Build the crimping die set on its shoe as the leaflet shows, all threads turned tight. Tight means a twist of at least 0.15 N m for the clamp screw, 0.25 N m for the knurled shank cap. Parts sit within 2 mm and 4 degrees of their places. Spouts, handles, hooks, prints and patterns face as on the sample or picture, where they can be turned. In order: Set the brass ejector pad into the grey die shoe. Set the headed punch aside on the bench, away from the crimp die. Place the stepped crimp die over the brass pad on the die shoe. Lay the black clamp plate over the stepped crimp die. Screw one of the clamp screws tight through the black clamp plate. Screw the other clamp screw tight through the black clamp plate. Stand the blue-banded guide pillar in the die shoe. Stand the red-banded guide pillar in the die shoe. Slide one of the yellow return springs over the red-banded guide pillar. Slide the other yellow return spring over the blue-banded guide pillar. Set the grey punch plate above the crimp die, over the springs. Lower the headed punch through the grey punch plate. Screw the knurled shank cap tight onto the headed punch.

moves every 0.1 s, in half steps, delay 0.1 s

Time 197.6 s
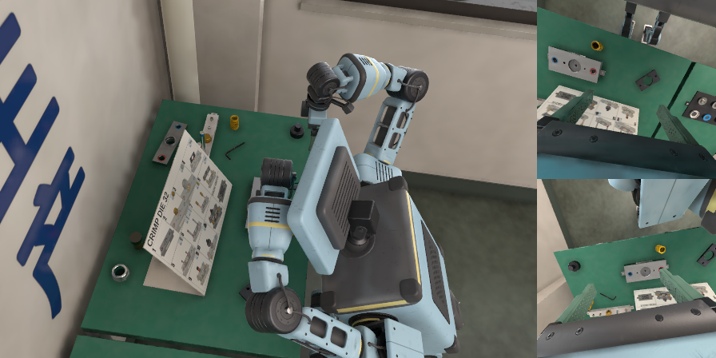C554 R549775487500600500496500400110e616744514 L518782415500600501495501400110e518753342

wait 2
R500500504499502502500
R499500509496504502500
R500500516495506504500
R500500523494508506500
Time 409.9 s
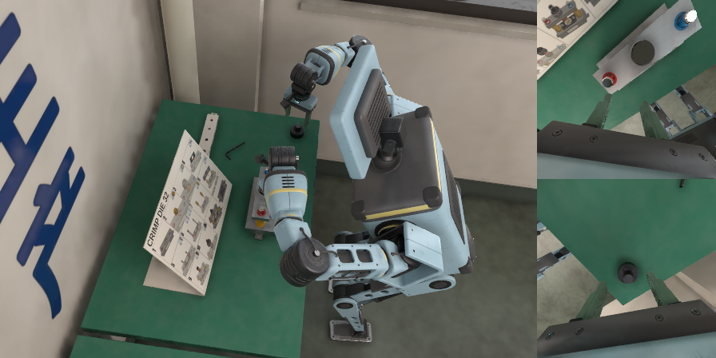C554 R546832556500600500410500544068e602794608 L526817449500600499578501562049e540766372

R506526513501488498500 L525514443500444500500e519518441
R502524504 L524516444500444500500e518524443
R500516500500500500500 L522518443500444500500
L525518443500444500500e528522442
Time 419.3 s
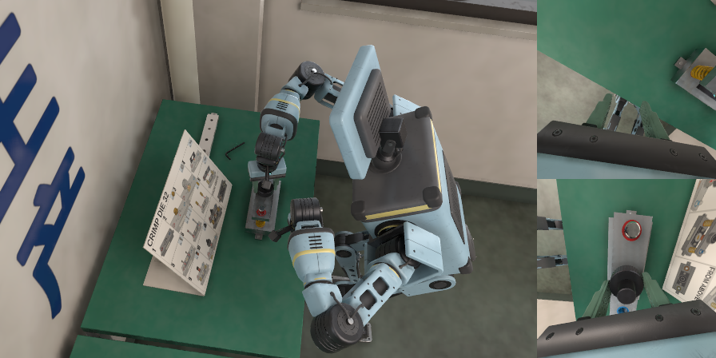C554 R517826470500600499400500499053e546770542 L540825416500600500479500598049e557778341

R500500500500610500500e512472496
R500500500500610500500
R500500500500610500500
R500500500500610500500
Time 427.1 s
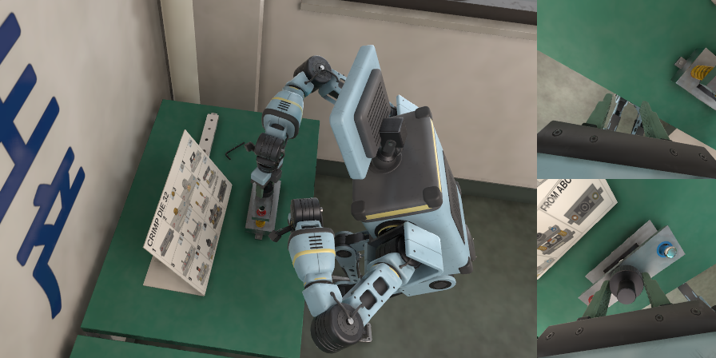C554 R517827470500600500571500571053e551761539 L540825416500600500479500598049e557778341

R498500499497612501500e520466486
R498498499499606502500
R498498499499566502500
hold
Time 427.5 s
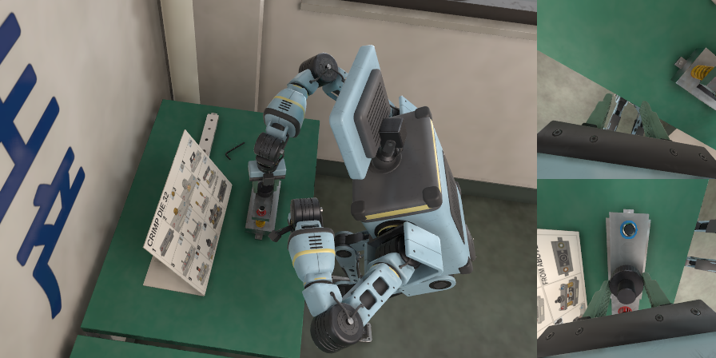C554 R517827470500600500600500500053e554755536 L540825416500600500479500598049e557778341

R498498499499504502500
hold
hold
R498498499499496502510
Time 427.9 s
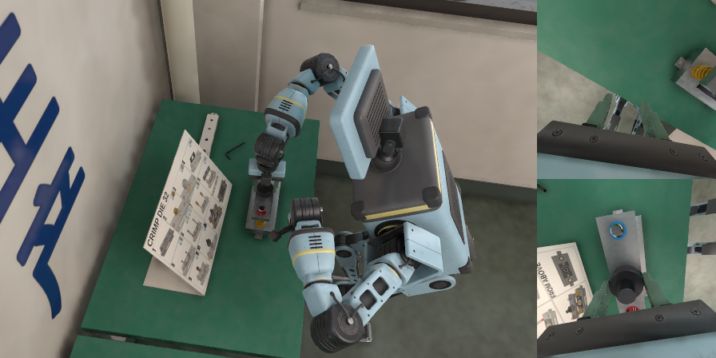C554 R517827470501600500600499496053e554755536 L540825416500600500479500598049e557778341

R498498499499484502507
R500500500500446500500
R502502501502406501500
R501502503502388501500
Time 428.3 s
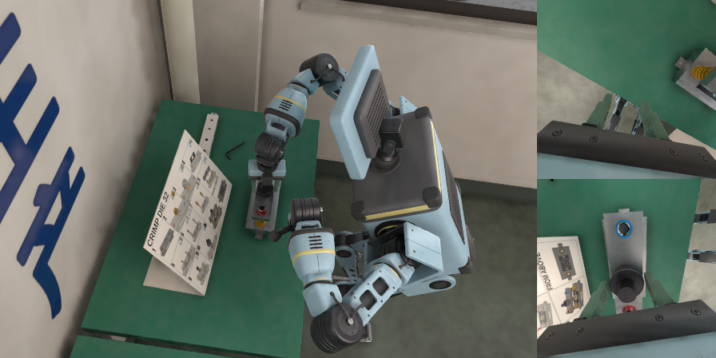C554 R517827470500600499597500524060e552758538 L540825416500600500479500598049e557778341

R500502500500386500500
R500500500500386500500
R500500500500384500500
R500500500502384501500e490522508
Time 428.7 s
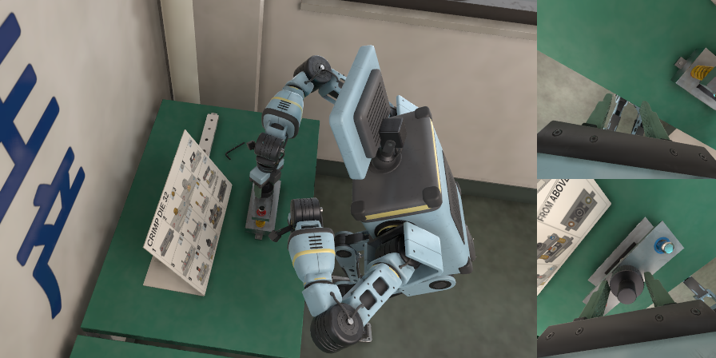C554 R517827470500600499545501589060e549765541 L540825416500600500479500598049e557778341

R500502500502386501500
R501502498500386500500
R500502500500384500500
R499500502500384500500
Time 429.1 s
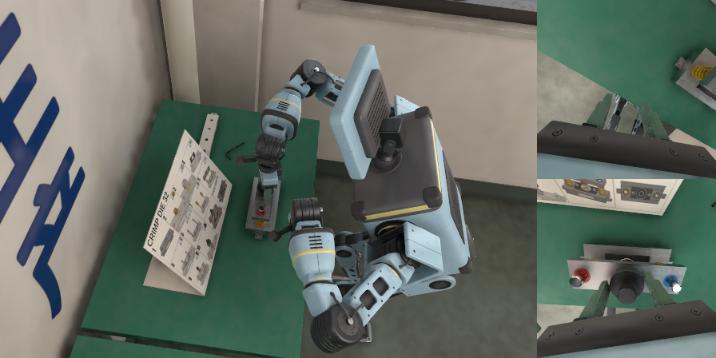C554 R517827470500600500461500592060e546771542 L540825416500600500479500598049e557778341

R500500500500384500500e493518503
R500500500500386500500
R500500500502386501500
R500500500502384501500
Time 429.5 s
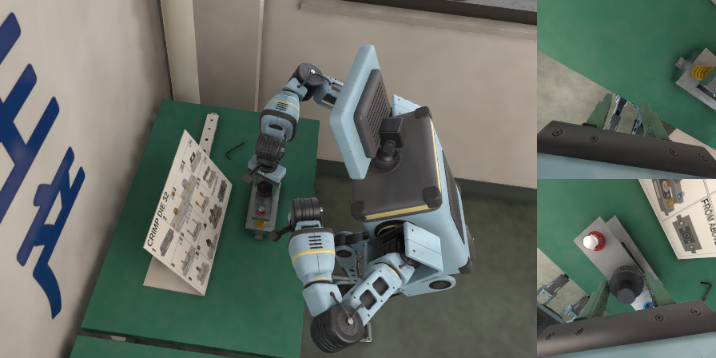C554 R517827470500600499404500530060e545775543 L540825416500600500479500598049e557778341

R501500498500384500500
R500500500500384500500e495518501
R500502500500386500500
R502500501500386500500
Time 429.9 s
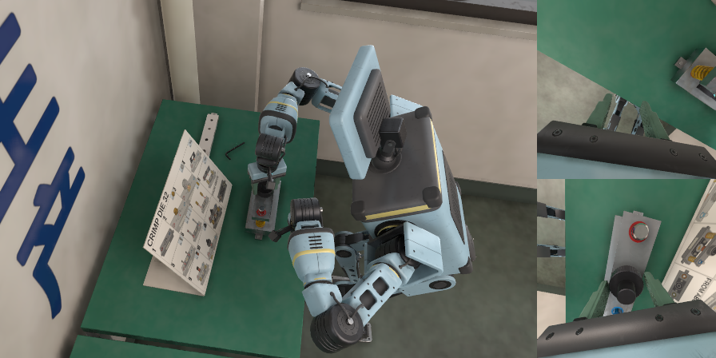C554 R517827470500600499416499446060e543780543 L540825416500600500479500598049e557778341

R500500500500384500500
R500500500502384501500e497512498
R500502500502384501500
R500500500500384500500
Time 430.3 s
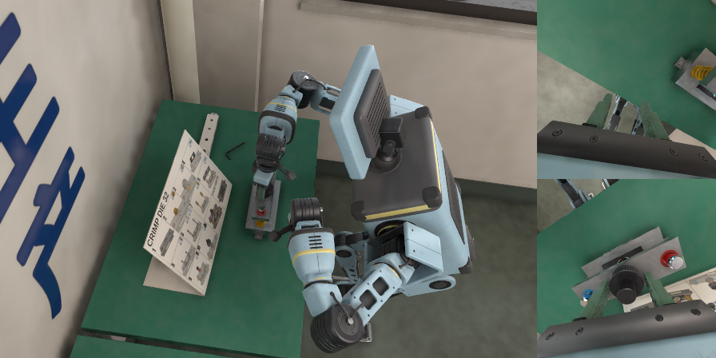C554 R517827470499600500487499401060e542783543 L540825416500600500479500598049e557778341

R500500500500386500500
R500500500500386500500e498508499
R500500500502392501500
R500500500502432501500
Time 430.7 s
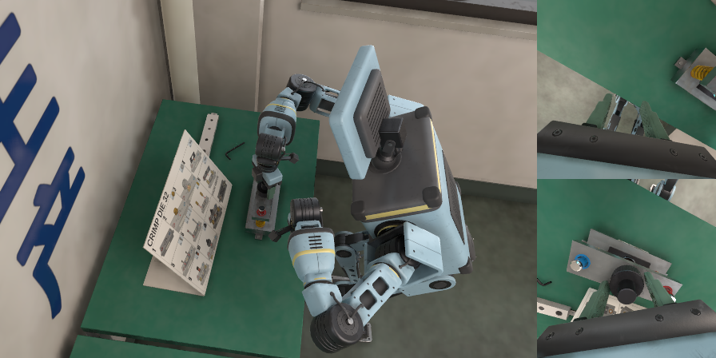C554 R517827470500600499567499425060e542786543 L540825416500600500479500598049e557778341

R501500498500476500500
hold
R500500500
R500500500500502500488
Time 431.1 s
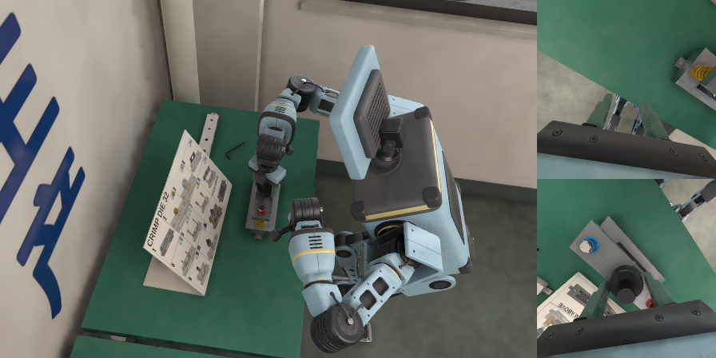C554 R517827470500600499580500440060e541786542 L540825416500600500479500598049e557778341

R499500502500504500500
R500500500500514500500
R500500500500552500500
R500500500500592500500
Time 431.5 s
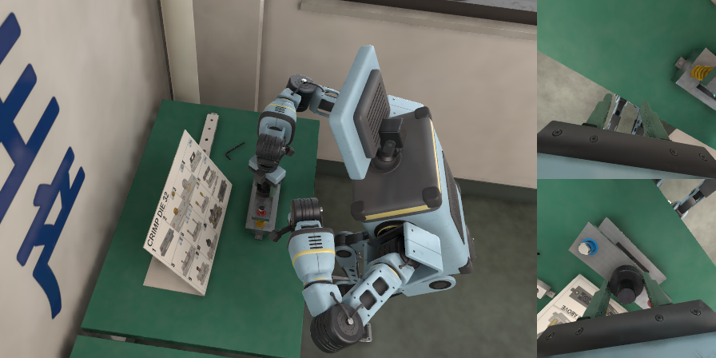C554 R517827470500600499568500427054e542786542 L540825416500600500479500598049e557778341

R500500500500612500492
R500500500498616499500e505480503
R500500500498616499500
R500500500498616499500
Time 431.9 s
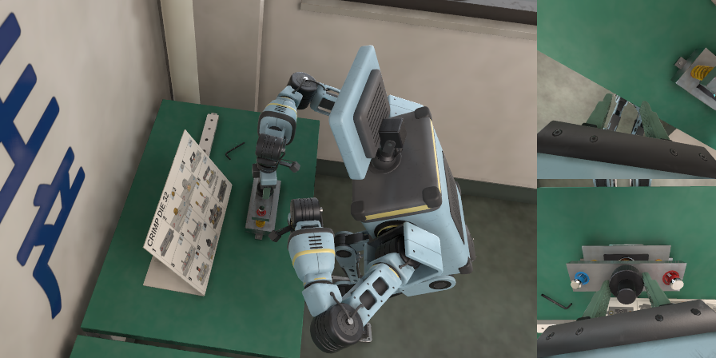C554 R517827470500600500490500401054e542782543 L540825416500600500479500598049e557778341

R500500500498616499500
R500500500498616499500
R500500500498614499500e505484503
R500500500497614501500
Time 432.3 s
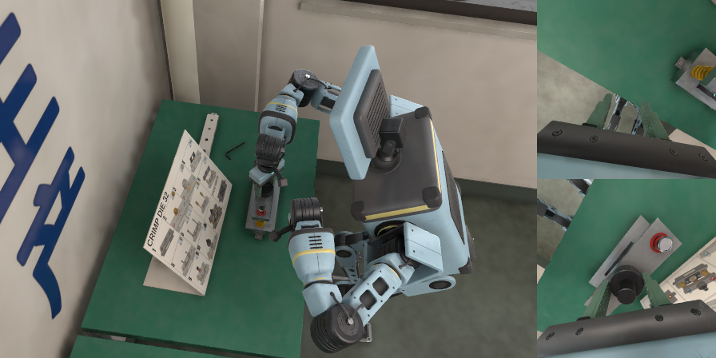C554 R517827470500600500418500443054e543779543 L540825416500600500479500598049e557778341

R500500500497616501500
R500500500499616502500e508478502
R498500499499616502500
R498500499500616500500
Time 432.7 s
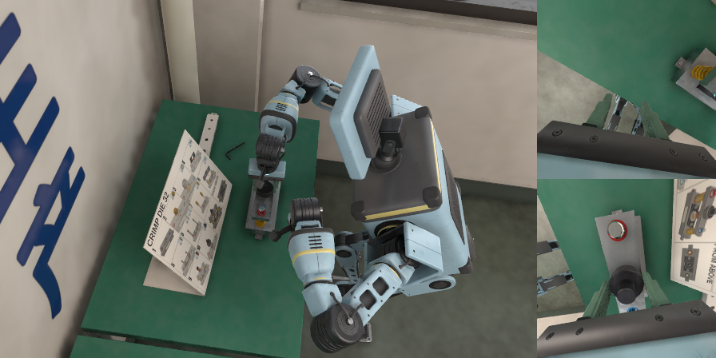C554 R517827470500600500404500527054e545775543 L540825416500600500479500598049e557778341

R498500499500616500500e508478498
R498500499499614502500
R498500499499614502500
R498500499500616500500e512472496
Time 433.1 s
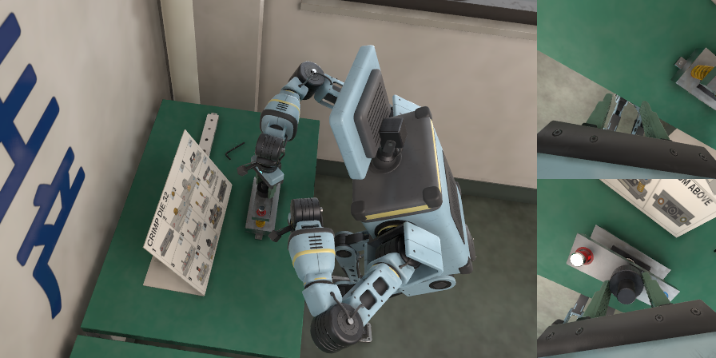C554 R517827470500600500458500591054e546771542 L540825416500600500479500598049e557778341

R498500499498616499500
R498500499499616502500
R498500499499614502500
R498500499498614499500e514470492
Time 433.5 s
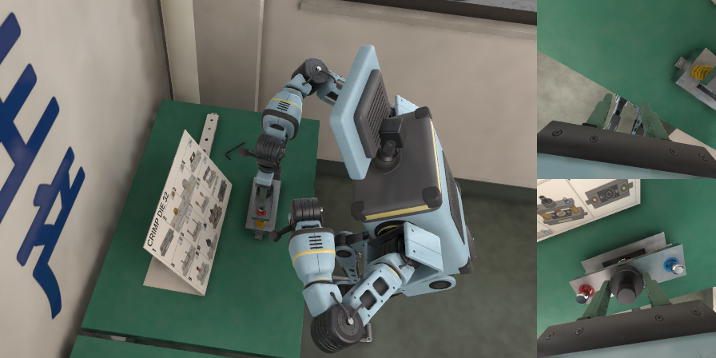C554 R517827470500600500542500591054e549765540 L540825416500600500479500598049e557778341

R498500499497616501500
R498500499497616501500
R498500499497616501500
R498500499499608502500
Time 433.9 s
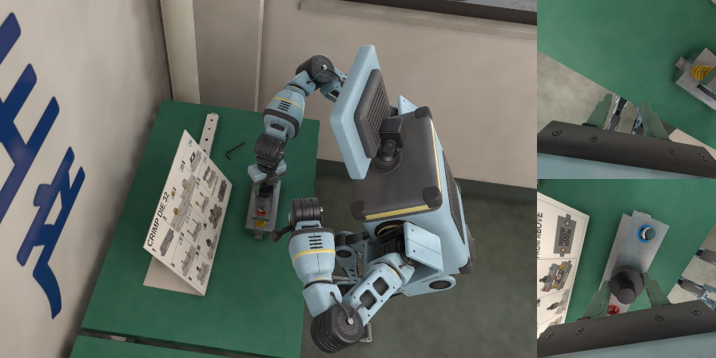C554 R517827470500600500597500526054e552758538 L540825416500600500479500598049e557778341

R497500501499566502500
R497498501499522502500
R497498501499504502500
hold
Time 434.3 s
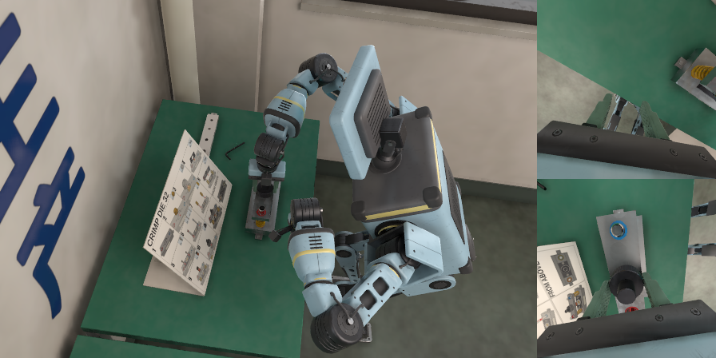C554 R517827470500600500600500496054e553756537 L540825416500600500479500598049e557778341

hold
R498498499499496502510
R498498499499484502507
R498500499499446502500e496508507
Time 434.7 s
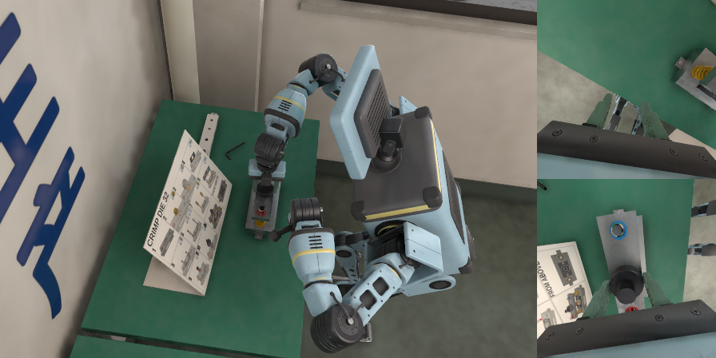C554 R517827470500600499600500501061e553757537 L540825416500600500479500598049e557778341

R502502501502406501500
R502500501502388501500
R500500500500384500500
R499502502500384500500
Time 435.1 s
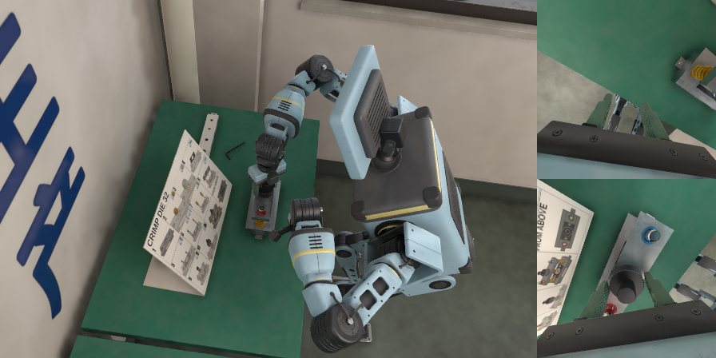C554 R517827470500600499570501571061e550762540 L540825416500600500479500598049e557778341

R500502500502386501500
R500500500502386501500
R500500500500384500500e490524508
R500500500500384500500
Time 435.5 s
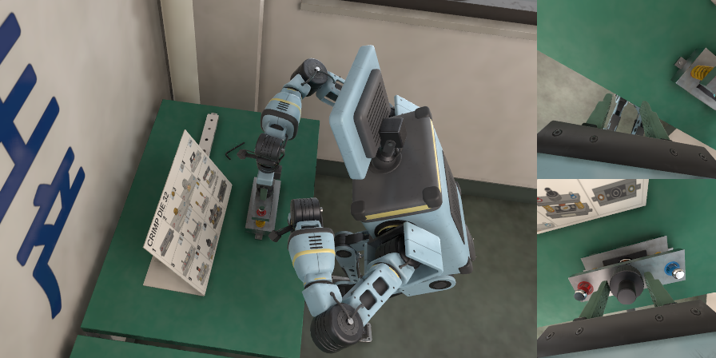C554 R517827470500600499491501600061e547768542 L540825416500600500479500598049e557778341

R500500500502384501500
R500500500500384500500
R500502500500386500500e493518503
R500502500500386500500
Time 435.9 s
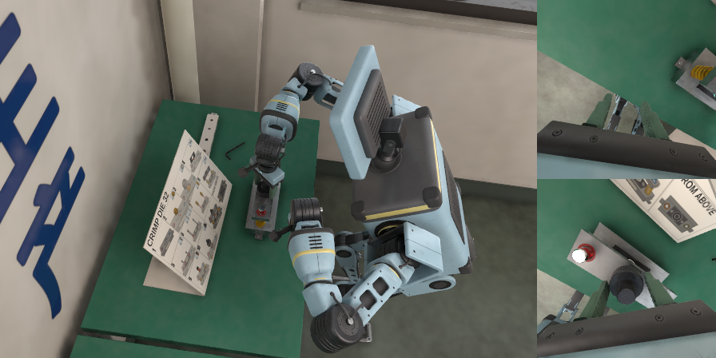C554 R517827470500600499418500558061e545774543 L540825416500600500479500598049e557778341

R501500498502384501500
R500500500502384501500
R500500500500384500500
R500500500500384500500e495518501
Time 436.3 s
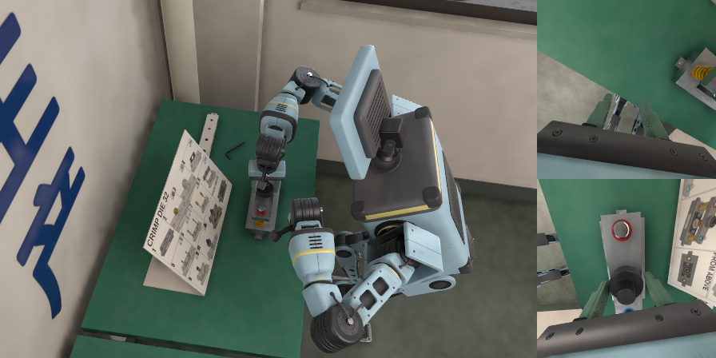C554 R517827470500600500403500474061e544779543 L540825416500600500479500598049e557778341

R500500500500384500500
R502500501500386500500
R500502500500386500500
R500502500502384501500e497512498
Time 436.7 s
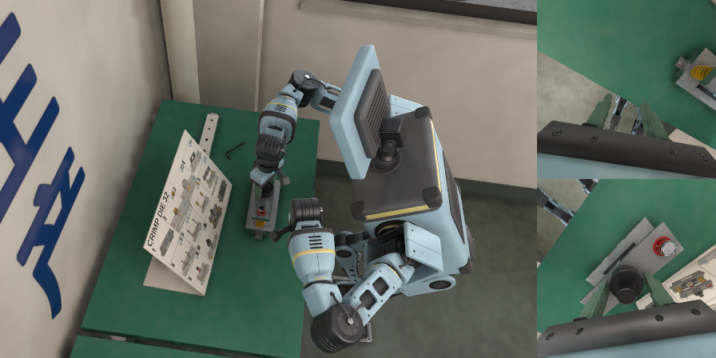C554 R517827470500600499457499410061e542783543 L540825416500600500479500598049e557778341

R500500500502384501500
R500500500500384500500
R500500500500384500500
R500500500500384500500
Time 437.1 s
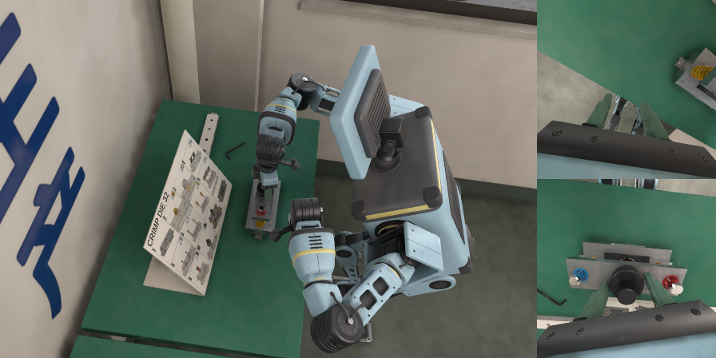C554 R517827470500600499542499409061e542786543 L540825416500600500479500598049e557778341

R501500498502392501500e498508496
R500500500502434501500
R500500500500476500500
hold
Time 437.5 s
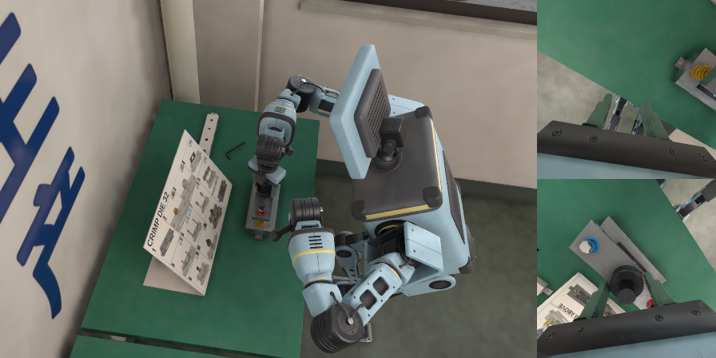C554 R517827470500600499581500442061e541787542 L540825416500600500479500598049e557778341

hold
R500500500500504500487
R500500500500514500500
R500500500500554500500
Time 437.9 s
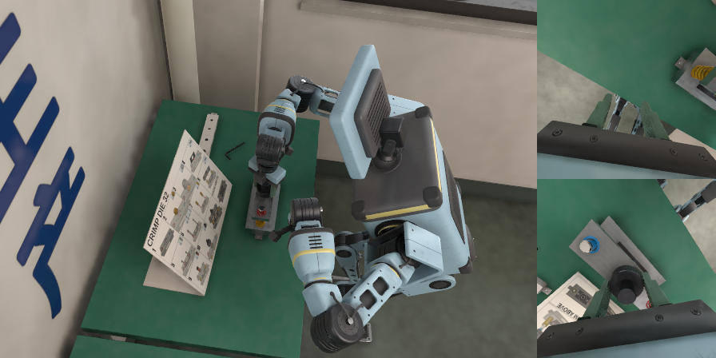C554 R517827470500600499579500438053e541787542 L540825416500600500479500598049e557778341

R500500500500594500500
R500500500500612500493e505480503
R500500500500616500504
R500500500500616500500
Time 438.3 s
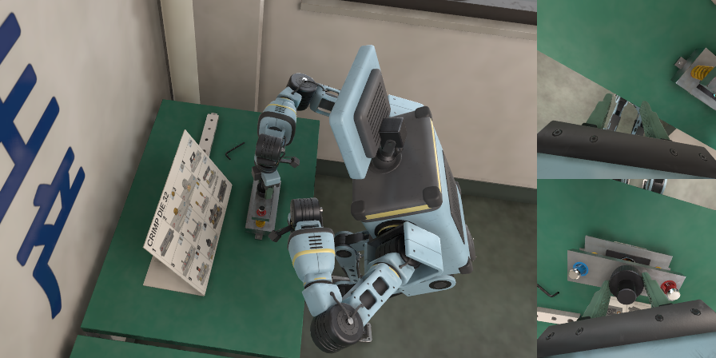C554 R517827470500600500513500401053e542784543 L540825416500600500479500598049e557778341

R500500500498616499500
R500500500498616499500
R500500500498616499500e504482500
R500500500498616499500
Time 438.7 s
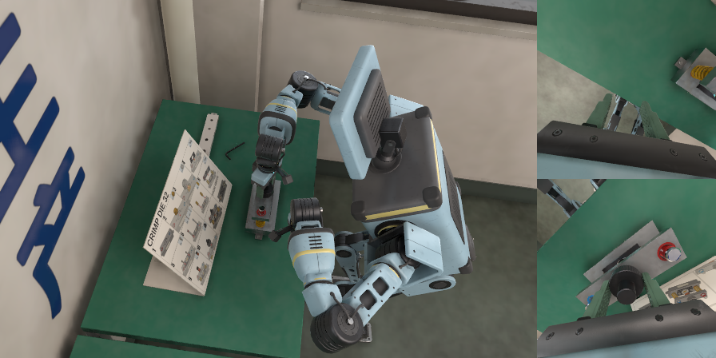C554 R517827470500600500432500426053e543781543 L540825416500600500479500598049e557778341

R500500500498616499500
R498500499500616500500
R498500499500616500500e507478500
R498500499499616502500
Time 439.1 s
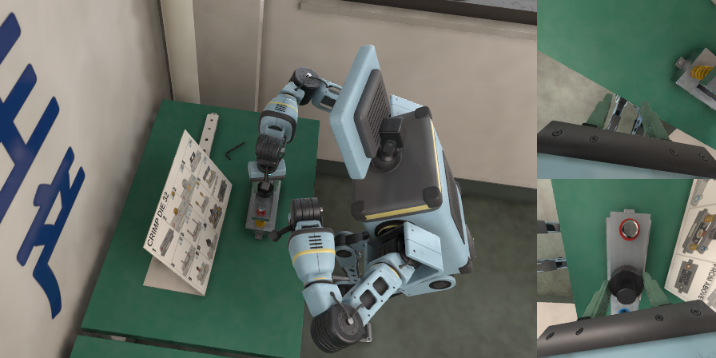C554 R517827470500600500400500505053e544777543 L540825416500600500479500598049e557778341

R498500499500616500500
R498498499500616500500e510474499
R498498499499616502500
R498498499499616502500
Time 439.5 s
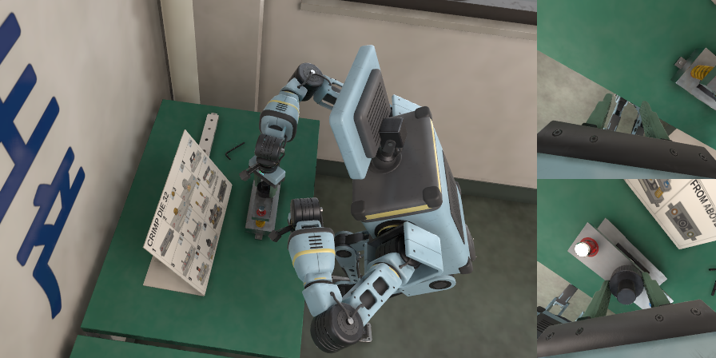C554 R517828470500600500439500579053e546772542 L540825416500600500479500598049e557778341

R498498499500614500500
R498498499498614499500e510474495
R498498499498616499500
R498498499497616501500
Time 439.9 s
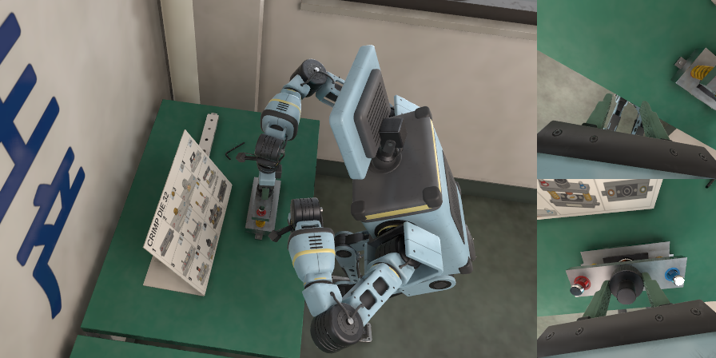C554 R517828470500600500521500598053e548767541 L540825416500600500479500598049e557778341

R498498499497616501500
R498498499497616501500e515468490
R498498499497616501500
R498498499499616502500
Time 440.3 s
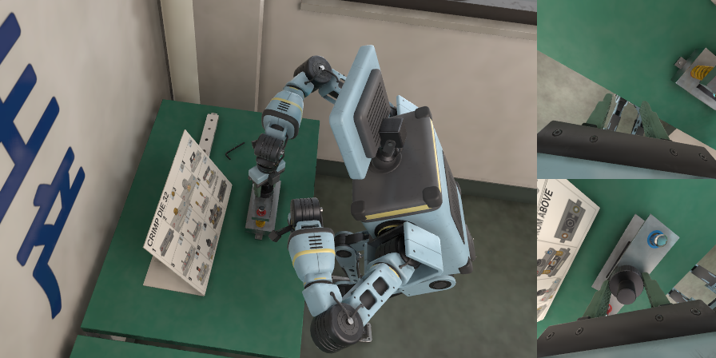C554 R517828470500600500589500546053e551761539 L540825416500600500479500598049e557778341

R497498501499608502500
R497498501499566502500
R497498501499524502500
hold
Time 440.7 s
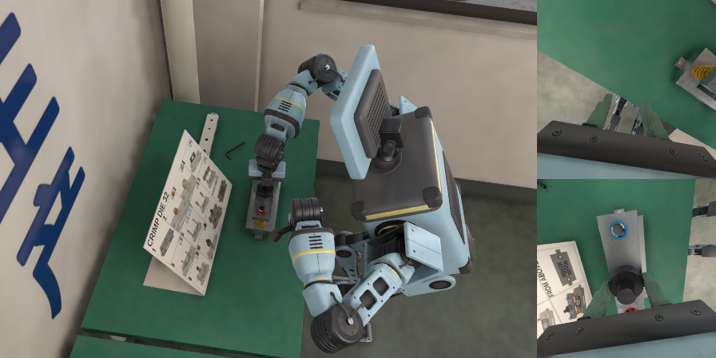C554 R517828470500600500600500496053e553757537 L540825416500600500479500598049e557778341

hold
R498496499499494502510
R498498499499484502507
R500498500499444502500
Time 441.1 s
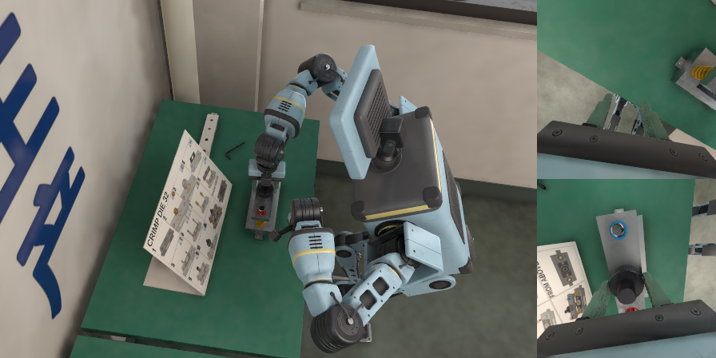C554 R517827470500600499600500501060e552757537 L540825416500600500479500598049e557778341

R502502501502404501500
R499502502502386501500e487526511
R499500502502382501500
R500500500502380501500
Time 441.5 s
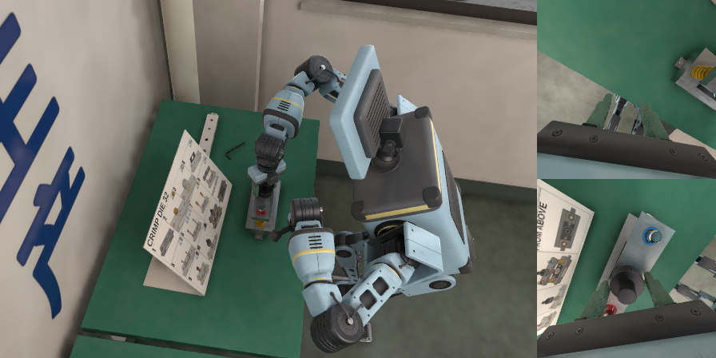C554 R517827470500600499570501572060e550763540 L540825416500600500479500598049e557778341

R500500500500382500500
R500500500500382500500
R500502500502382501500e490524505
R500502500502382501500
